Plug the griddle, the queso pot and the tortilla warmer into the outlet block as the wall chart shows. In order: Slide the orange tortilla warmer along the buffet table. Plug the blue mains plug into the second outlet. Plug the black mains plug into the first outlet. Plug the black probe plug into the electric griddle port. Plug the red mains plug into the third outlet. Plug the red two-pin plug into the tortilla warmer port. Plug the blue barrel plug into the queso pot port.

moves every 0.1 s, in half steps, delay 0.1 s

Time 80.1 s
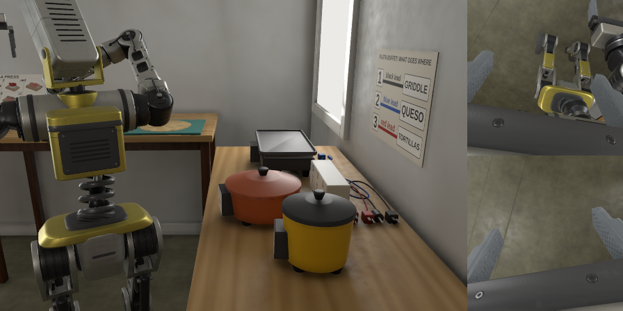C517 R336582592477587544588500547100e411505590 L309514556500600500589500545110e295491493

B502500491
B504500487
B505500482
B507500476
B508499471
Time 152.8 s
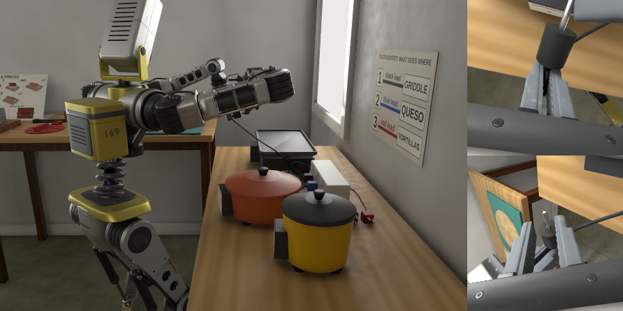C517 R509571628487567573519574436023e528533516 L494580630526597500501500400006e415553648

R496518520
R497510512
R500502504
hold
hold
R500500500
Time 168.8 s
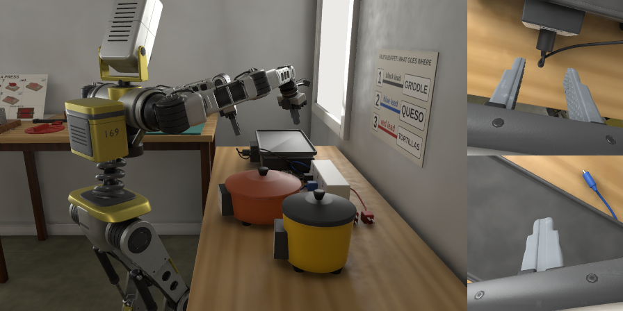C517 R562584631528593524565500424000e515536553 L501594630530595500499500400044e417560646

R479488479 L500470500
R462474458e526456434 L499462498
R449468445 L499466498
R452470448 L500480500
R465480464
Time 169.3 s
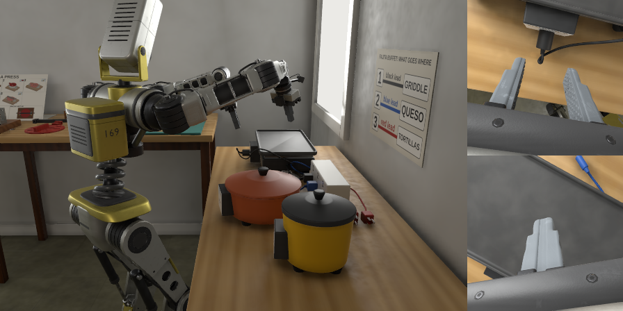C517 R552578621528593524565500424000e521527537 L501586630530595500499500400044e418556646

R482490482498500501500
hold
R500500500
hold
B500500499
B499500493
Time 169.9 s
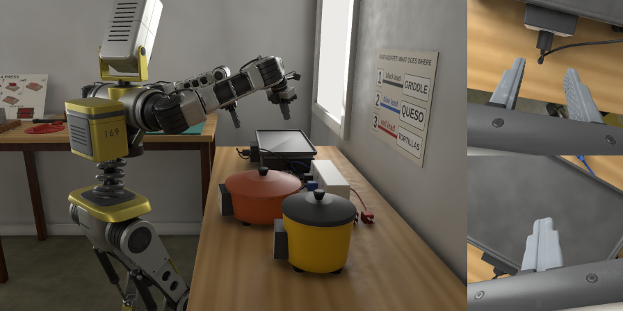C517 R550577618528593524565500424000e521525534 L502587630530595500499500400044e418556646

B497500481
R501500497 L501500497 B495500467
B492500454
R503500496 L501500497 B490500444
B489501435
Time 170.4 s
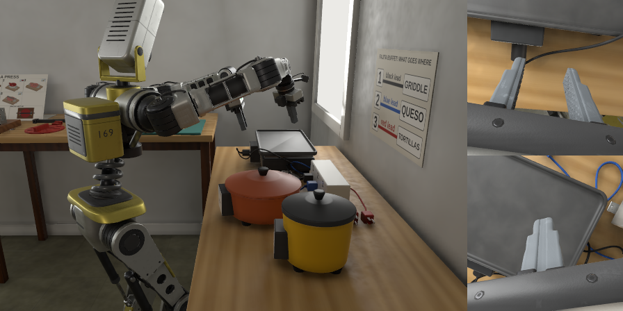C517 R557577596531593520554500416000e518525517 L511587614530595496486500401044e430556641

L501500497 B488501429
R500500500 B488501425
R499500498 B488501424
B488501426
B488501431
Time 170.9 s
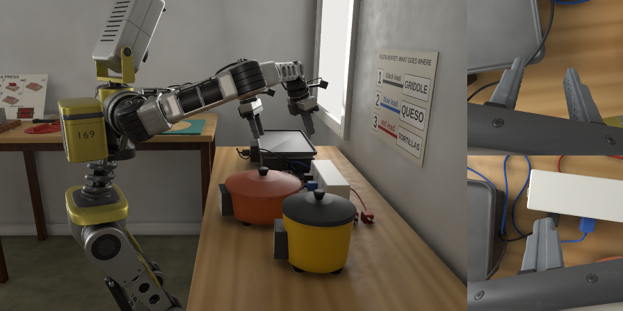C517 R562577553535593512532500405000e506525489 L522587582528595489462500408044e448556630

B489501437
B491500446
B493500457
R502500504 L501500502 B495500469
L500500504 B497500482
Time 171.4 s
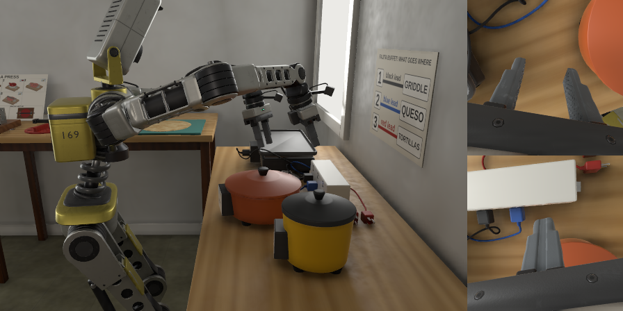C517 R557577516537593504511500401000e486525463 L524587553525595483443500418044e464556613

R500500504 B502500493
B513500494
L501502502 B527500486
R504504500 B541499477
R504504498 B551499471
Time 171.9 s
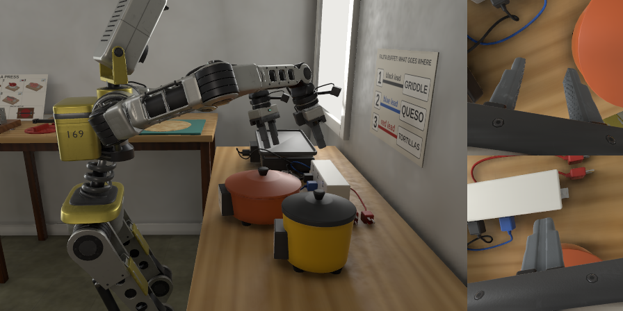C517 R566576510537593502506500400000e492525461 L534586549524595482439500421044e478557612

L504502498 B558498467
B560498465
L501500497 B558498467
B552499470
B543499476
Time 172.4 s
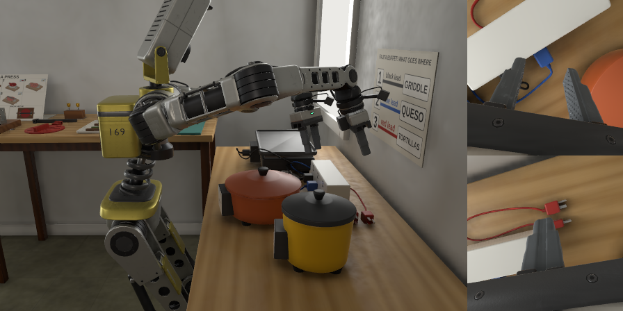C517 R593577494536593498493500400000e513525454 L566587536521595479430500429044e517556606

L498498501 B530499483
R498498501 B515499491
L496498502
hold
hold
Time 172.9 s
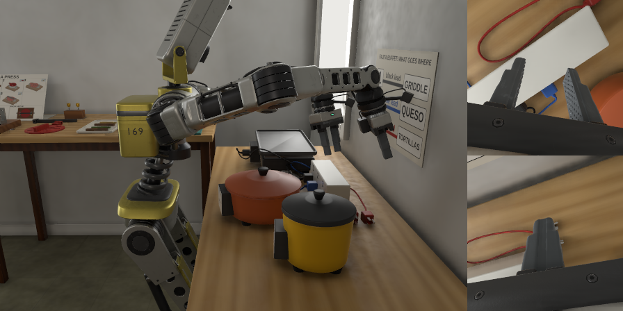C517 R599576489536593496490500400000e519525452 L574587532521595478427500431044e528556603

hold
hold
hold
R499508498504508503540
R499518498510516506540
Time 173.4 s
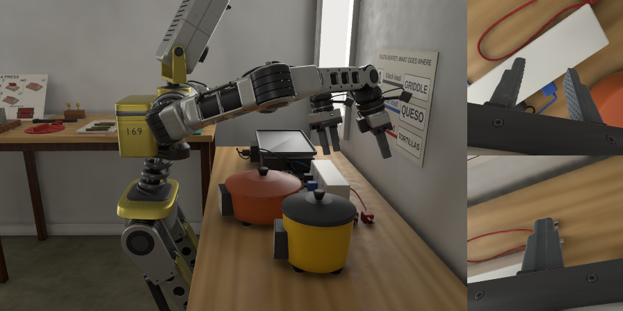C517 R599577489536593496488501401007e519526452 L574587533521595478427500431044e528557603

R496534497519530511537
R495546498526542516500
R494552496528550520500
R492554497528554522500
R491554495527556523500
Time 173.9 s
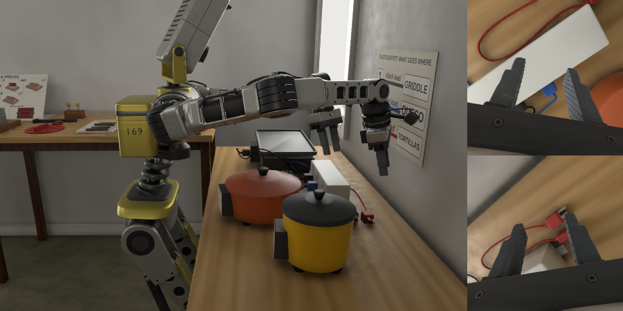C517 R598589489521597506450517415044e522533452 L574587533521595478427500431044e528557603

R491552495527554523500
R490552498525554524500
R490550498523556524500
R490548498521556525500
R490548498521554525500
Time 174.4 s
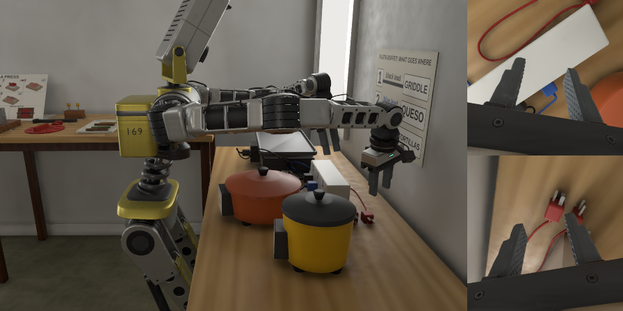C517 R595603488506597521411515456044e524542453 L574587533521595478427500431044e528557603

R490546498519552524500
R492540497516550523500
R493530499513538518500
R496520500508524512500
hold
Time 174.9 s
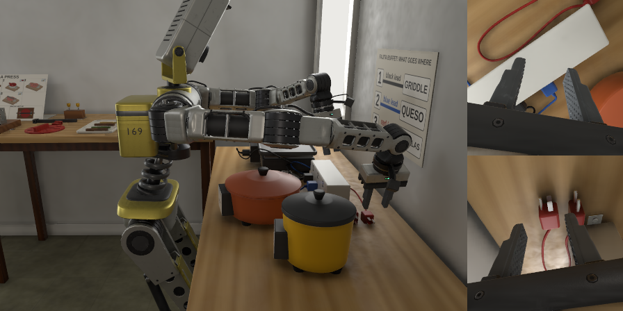C517 R593612487499594533400501495044e524549453 L574587532521595478427500431044e528557603

R500500500501502502500
hold
R500500500
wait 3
R498500501
hold
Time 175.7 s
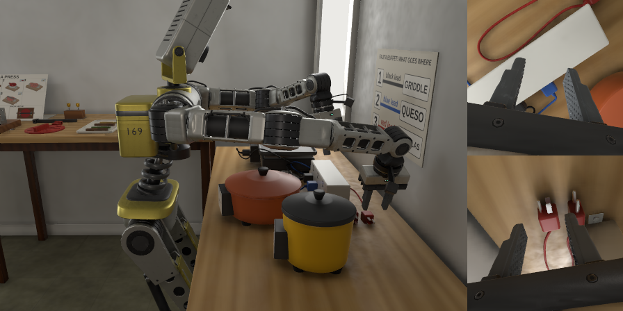C517 R593612487498594534400500496044e524550453 L574587533521595478427500431044e528557603

hold
hold
R502510504
R503520510
R502534519502502499500
R502542521e506516513
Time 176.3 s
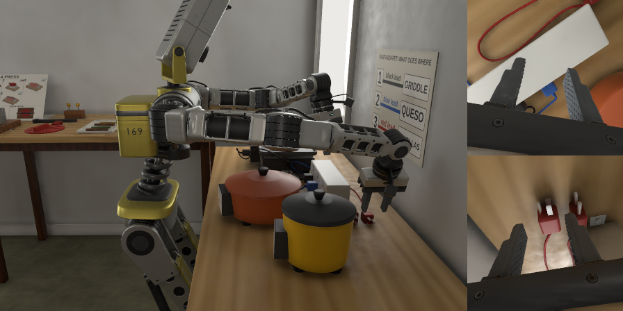C517 R593616490499594534400500496044e525552454 L574587533521595478427500431044e528557603

R501542520e508516516
R501536515
R499528512
R500516504
R499508503
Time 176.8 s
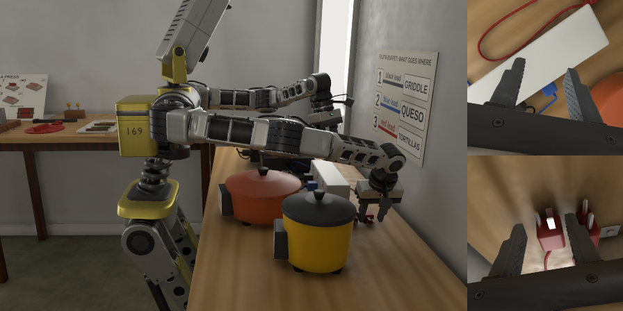C517 R593625493499594535400500497044e526555457 L574587532521595478427500431044e528556603

R501502502
hold
hold
R500500500500500500460
R500500500500500500460
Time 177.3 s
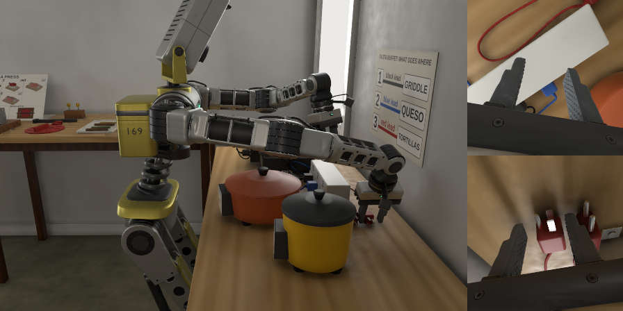C517 R593625493499594535400500497028e526556457 L574587533521595478427500431044e528556603

R500500500500500500472
hold
L498500501
R500492500 L492496506499508498500
R498482501 L482492513500518496500
R496462502 L469486524498532492500
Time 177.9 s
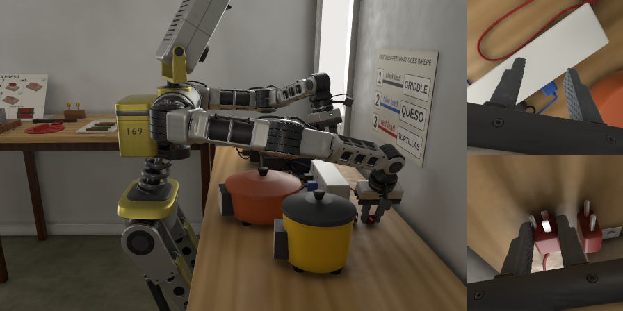C517 R593624493499594535400500497027e526555457 L573586533521595477425501434044e527557606

R495444503502502504500 L459480531498544487500
R487420511506508508500 L458478532499552485500
R479404521509512514500 L459480529498556483500
R469394533513518523500 L460482528500558482500
R459394544516522532500 L461482530502558481500
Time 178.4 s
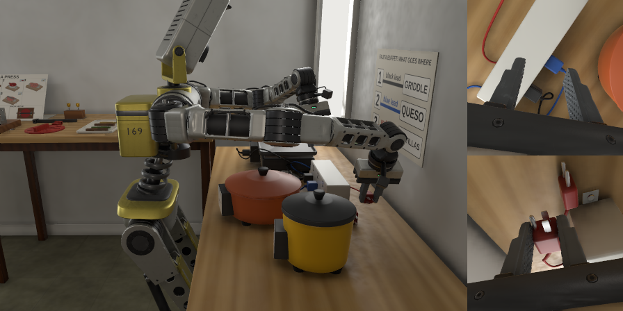C517 R590605497495592539400493503027e524545453 L562581541521592467405512473044e523559621

R451404555517526540500e496464506 L461482530501556479500
R444418563516528546500 L459482529501556479500
R438438568514528551500 L458480532503552479500
R435456572512526556500 L458480532504548480500
R433472573508524558500 L466486526504536485500
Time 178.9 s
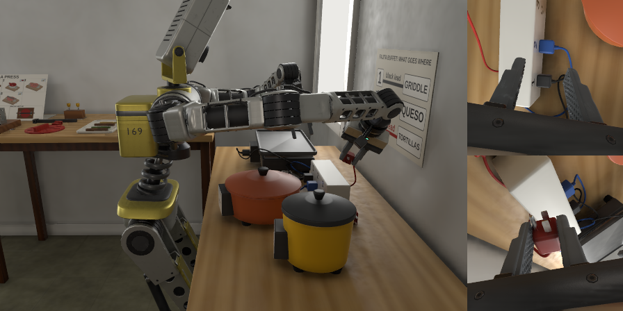C517 R575583513471578555415453523027e524539455 L551576549520589458408531522044e517560633

R431484573504520558500 L477490518502522490500
R428496575502518559500 L489496510503510496500
R427504578498514559500
R426514581494512556500e511520523
R430518576493508550500e510520524 L500500500
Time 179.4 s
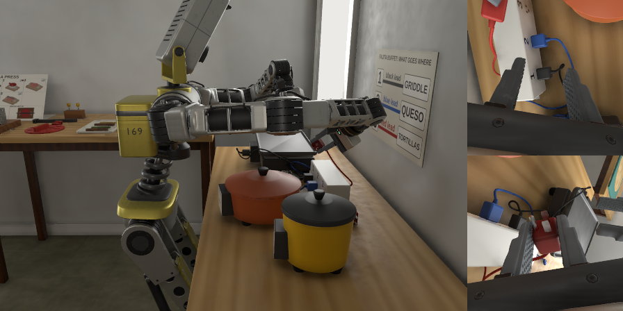C517 R556580533444555563457417534027e527544459 L547574553519588457414536536044e515560636

R448518557495504536500e508520521
R467512534497502521500
R484506517
hold
hold
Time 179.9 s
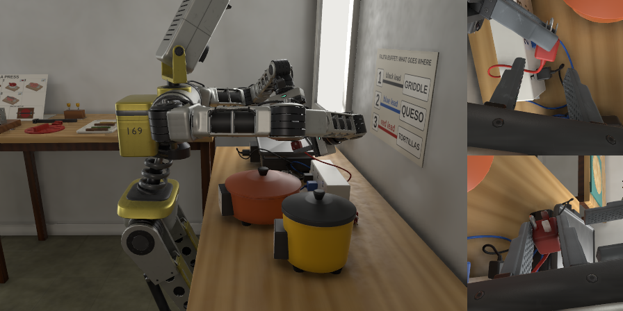C517 R545584544435543563479410539027e528547463 L547574553519588457414536536044e515560636

R502500499500500500500
hold
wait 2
L500498500
L498498501
hold
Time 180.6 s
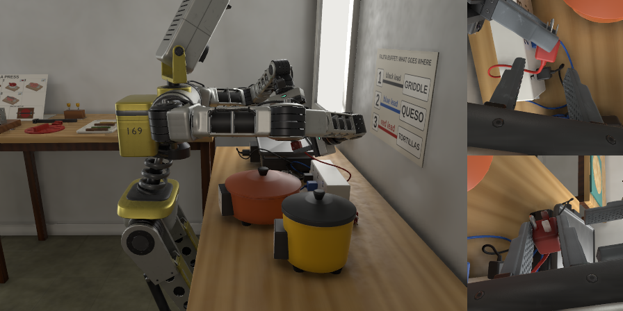C517 R545584544435543563479410539027e528547463 L547574553519588457414536536044e515559636

hold
hold
L503506496
L506516490
L511530481497500499500
L513540476
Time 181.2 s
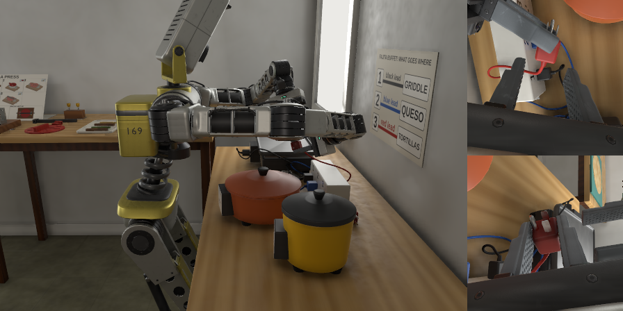C517 R545584544435543563479410539027e528547463 L547576551519588457414536536044e515561635

L512544479
L511538481
L506528486
L505516491
L503508496
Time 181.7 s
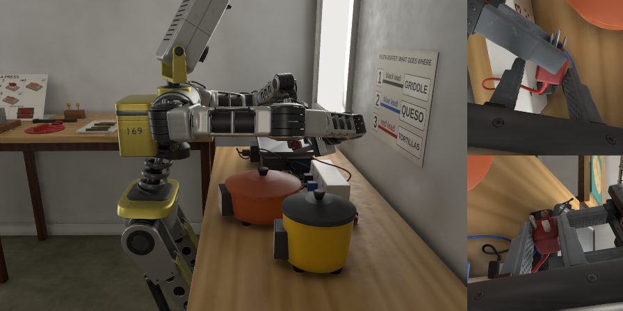C517 R546584544435543563479410539027e528547463 L550586546519588456414537536044e516566632

hold
hold
hold
L498500501500500500460
L498500501500500500460
L500500500500500500460
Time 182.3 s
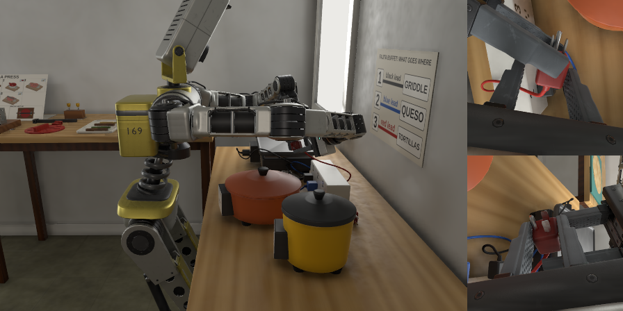C517 R545584544435543563479410539027e528547463 L550586546519588456414537536042e516566632

L504496498500500500490
L504498498500500500490
L502498499500500500490
hold
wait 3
R496502502500500500517
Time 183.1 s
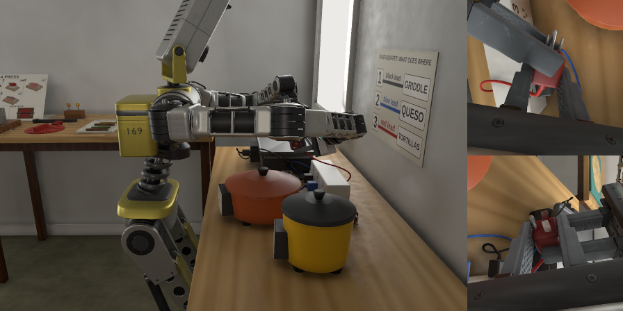C517 R546583544435543563479410539027e528547462 L550586546519588457414536536027e516566632

hold
hold
hold
R503498496
R511492490
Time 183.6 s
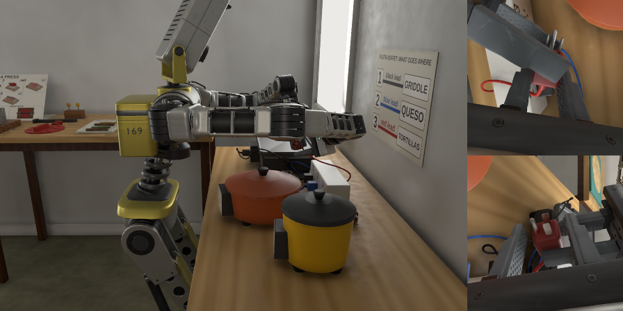C517 R546584544435543563479410539044e528547462 L550586546519588456414536536027e516566632

R522484476 L500500496499496503500
R536476460499500498500 L499500489498488505500
R544476441495500494500 L496498478499476512500
R541478420488500488500 L492494466499460521500e523484464
R530488401481500483500 L491490460500450527500
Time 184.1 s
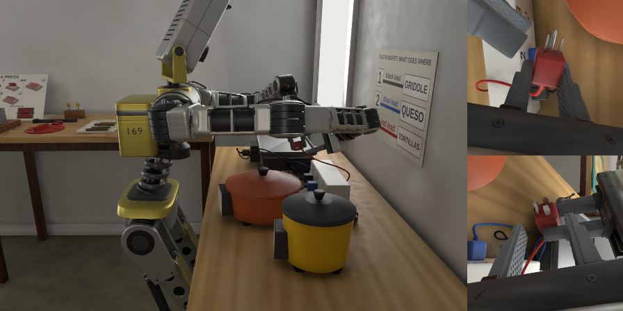C517 R555578531437548561475413543044e527544461 L549586542518589459406528519027e519565627

R518498387474500475500 L490488461500444527500
R508508380472500469500e464450435 L489486463500442527500
R500512377470500470500 L490486465501440524500
R497514379471500472500 L491488467503438521500
R498514385474498475500 L491490469504438518500
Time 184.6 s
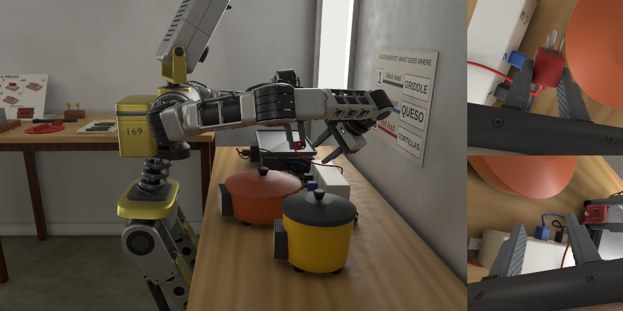C517 R557580502452574548457433560044e520535447 L547583533516593468404507472027e524561616

R498508405482498482500 L492490470503438514500
R498504436488500490500 L496492473502436513500
R499502467493500495500 L497496475503436510500e508478456
R500502487 L498500474502436508500e507460459
L501506475502434504500e505464460
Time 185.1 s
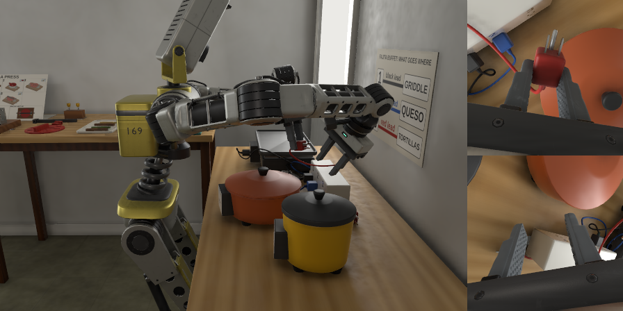C517 R557581484462585538449447568044e511532436 L546581524521596483440499420027e528553601

Re500502500 L504512476500434500500e502468459
L508520476499436498500e500474460
L514532478500440496500e499486461
Re499494503 L516534483499450494500e500504464
L514530489497464495500e499512476
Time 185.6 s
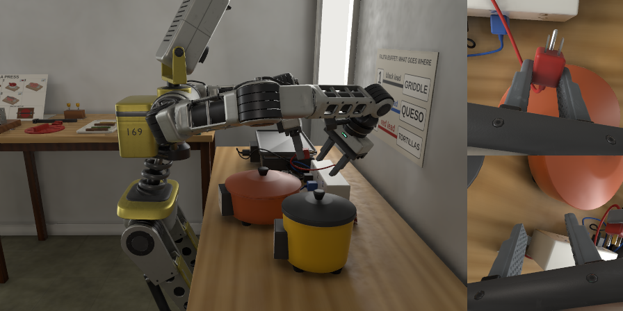C517 R557582484462584538449447568044e511532436 L548588518529596498492500400027e528548590

L508520494498480496500
hold
L502500499
hold
L500500500
L502504499500500504500
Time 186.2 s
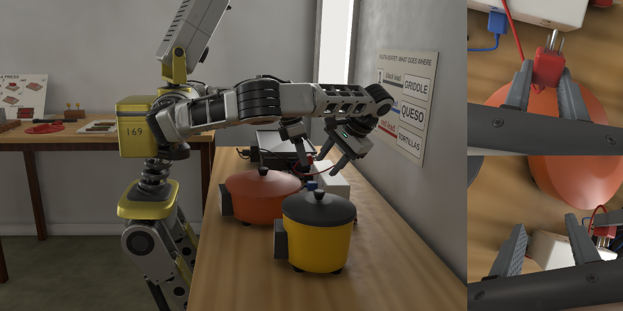C517 R557581484462584538449447568044e511531437 L550590517530595500500500400027e528549588

L504510503500500513500
L507520505500500522500
L511532508500498531500
L510540506501498530500
L507542505501500520500
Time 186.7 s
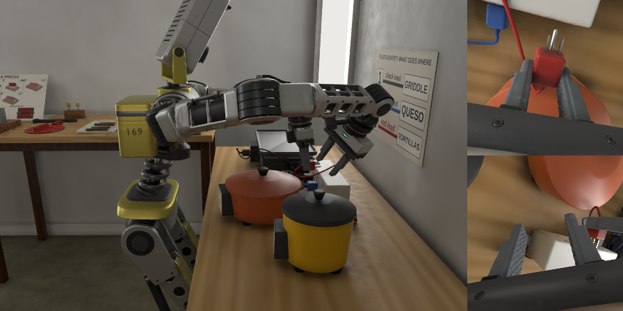C517 R557581484462584538449447568044e511531437 L552597519509600500502500400027e528554587

L504540503500500509500
L501540502
L500540500
L500540500
L500540500
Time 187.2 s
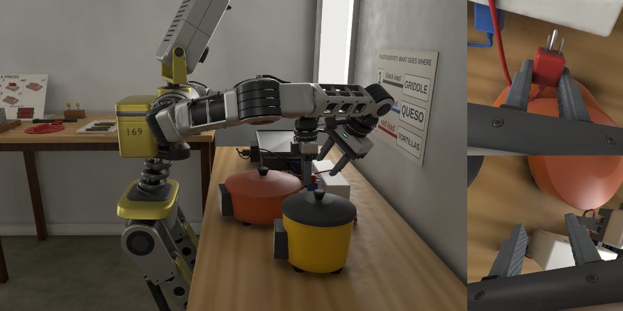C517 R557581484462584538449447568044e511531437 L552607519505600500501500400027e528560587

L500540500
L500538500
L500536500
L500528500
L500520500
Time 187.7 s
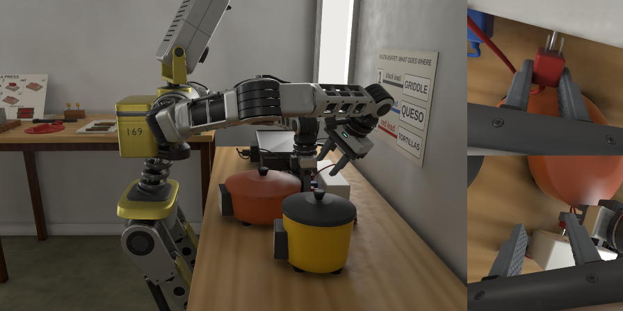C517 R557581484462584538449447568044e511531437 L552617519505600500502500400027e527566587

L500510500
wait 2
L500500500
hold
L504500500
L512500501e501492497
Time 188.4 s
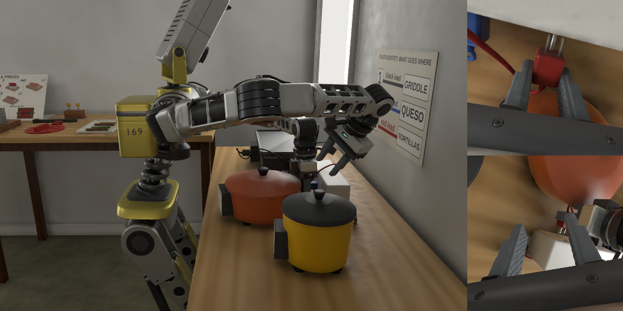C517 R557581484462584538449447568044e511531437 L552619519505600500502500400027e527566587

L515500499e501488497
L517500498e501492493
L516500501
hold
hold
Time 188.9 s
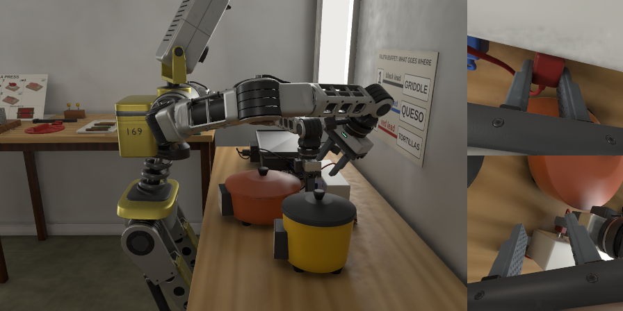C517 R557581484462584538449447568044e511531437 L555618519505600500501500400027e527565586

hold
L513502500501500497500
L522502500500500496500
L527502500
L530502501499500494500
L531502500
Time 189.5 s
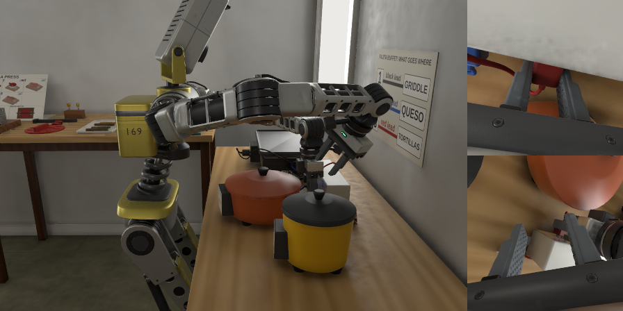C517 R556581484462585538449447568044e511531437 L557618519506600500501500400027e527564585

L530502501
L521500501499500498500
L509500500
L503500501500498500500
L496500500
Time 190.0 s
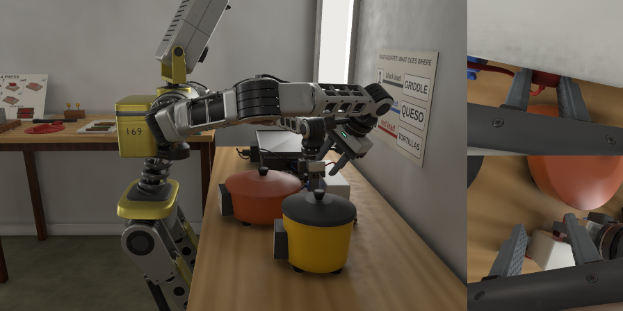C517 R557581484462584538449447568044e511531437 L558618519506600500501500400027e527564585

L496500500499498503500
hold
L496500500
hold
L496500500501500502517
hold
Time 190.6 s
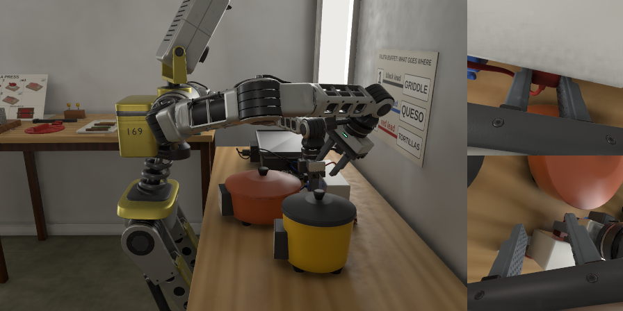C517 R557581484462584538449447568044e511531437 L558618519506600500501500400044e527565585

hold
hold
L500498500
L500492500
L500482500
L500458500
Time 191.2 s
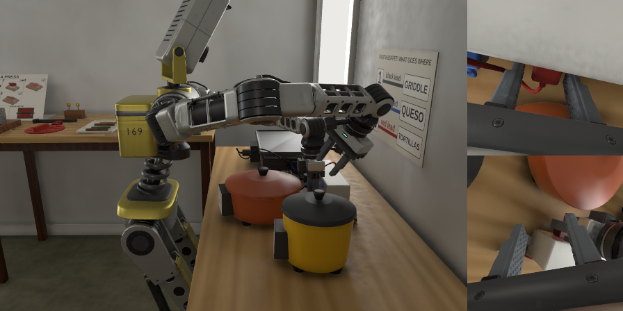C517 R557581484462584538449447568044e511531437 L558617519505600500501500400044e527564585

L500436500
L498418501499500498500
L496416500
L496432500
L497458499
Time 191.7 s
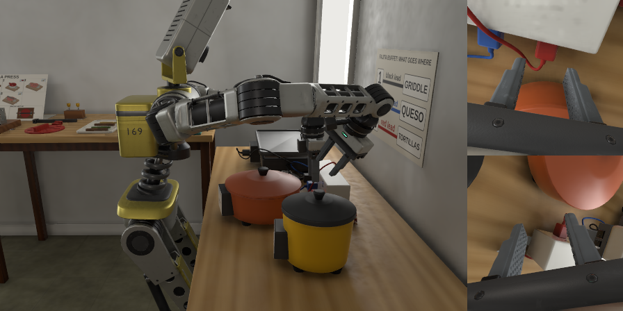C517 R557581484462584538449447568044e511531437 L557599519506600500501500400044e528555585

L500480500e501482497
hold
hold
hold
hold
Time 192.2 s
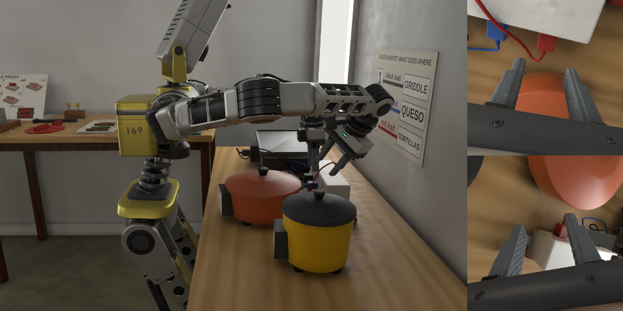C517 R557581484462584538449447568044e511531436 L557595519506600500501500400044e528553585

hold
R508508503502494495490
R517520507505488487500
R532540511507476474500
R545554514509466464500
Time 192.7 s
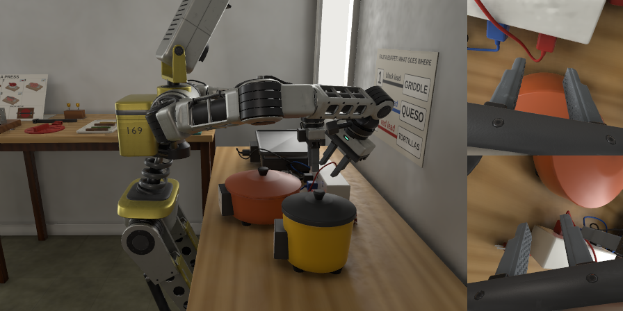C517 R560584485465586537441449563034e512531437 L557595519506600500501500400044e528553585

R554562514511460459500
R555564513510458457500
R553564512508456456500
R550560511505454455500
R547554510504456458500
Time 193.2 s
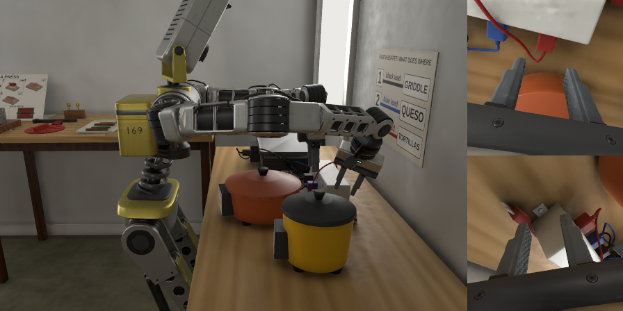C517 R575603489488593535406478525034e516541440 L557595519506600500501500400044e528553585

R543548510501460462500
R532536507499470471500
R519522506500480482500
R508510503500490491500
hold
